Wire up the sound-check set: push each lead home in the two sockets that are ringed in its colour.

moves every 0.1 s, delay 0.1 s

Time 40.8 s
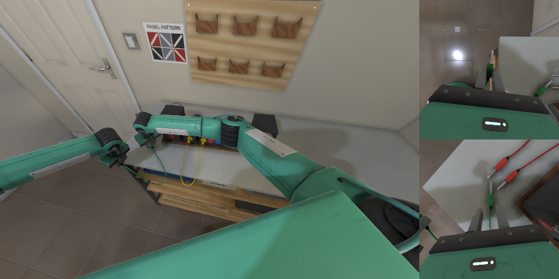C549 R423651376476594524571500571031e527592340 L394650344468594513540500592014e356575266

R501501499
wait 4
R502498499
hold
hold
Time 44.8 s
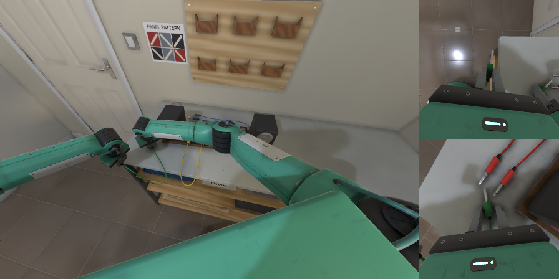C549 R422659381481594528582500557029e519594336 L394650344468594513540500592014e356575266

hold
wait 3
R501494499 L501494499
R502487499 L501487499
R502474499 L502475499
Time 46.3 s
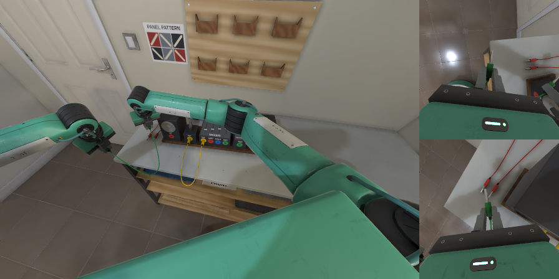C549 R429621383476593529585506552014e532578346 L397617341476594525551490585014e350561257

R542465499499506503500 L529473497506513497500
R548474494499506502500 L537480500504513498500
R553481491499507501500 L542485502503513498500
R555488488498507500500 L545489504501512499500
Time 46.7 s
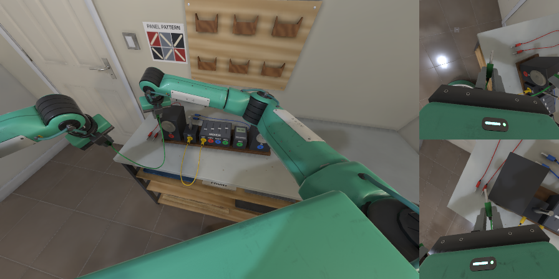C549 R448605382474591532589510544014e555574351 L411605340487592538567480572014e350558257

R555492485498507499500 L546493505500511500500e513496530
R555496483498506498500 L547496506500511500500e518495534
R556498483498506498500 L547498507500511500500e519498534
R556501483498506498500 L548499507500511500500e522499535
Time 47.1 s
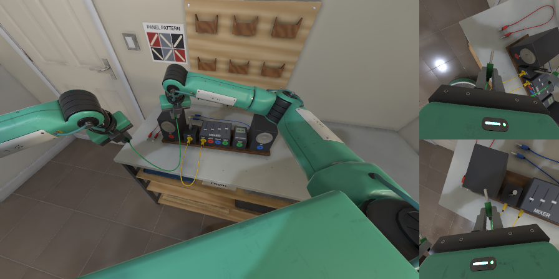C549 R471603376478592532593510534014e575575350 L430603343494592540578479559014e357557270

R556501482498506498500 L548498507500510499500
R556502481498507498500 L548499507499510500500
R556500482498507497500 L548499507499511500500
R555500482498506497500 L548499506500511500500
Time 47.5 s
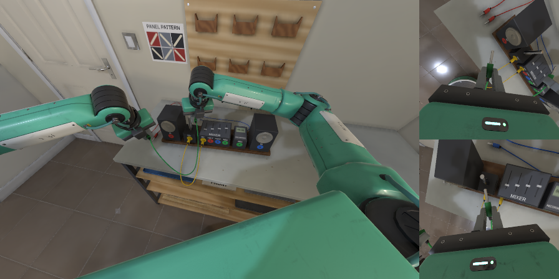C549 R494603368483593532596509525014e595575345 L449602346500592539586480547014e368556285

R555501482498506498500 L547499506501510499500
R555501482498507498500 L547499507501510499500e530500528
R555501482499507498500 L547499507501511500500e532497527
R555500482499506497500 L547499506501511500500
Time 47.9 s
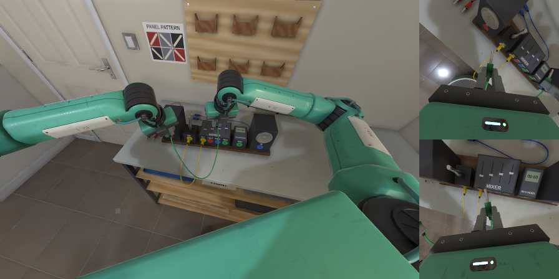C549 R514603362488594531598507517014e610575339 L467603349506592539591479535014e377557294

R555501481499506497500 L547500506501510500500
R554501482499507498500 L547501506501510500500
R553503482499507498500 L547503506501511501500
R552506482499507498500 L547507505501512501500
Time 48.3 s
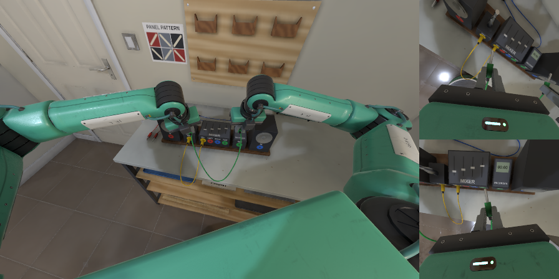C549 R540604354494595531600504506014e634571320 L489603352512592538596480518014e395557307

R551511482500507498500 L547512504502512502500
R544518483500508498500 L545521501502512504500e541507517
R535524484501508498500 L541530499501512505500e540508515
R522532489501507498500 L532539497500511507500
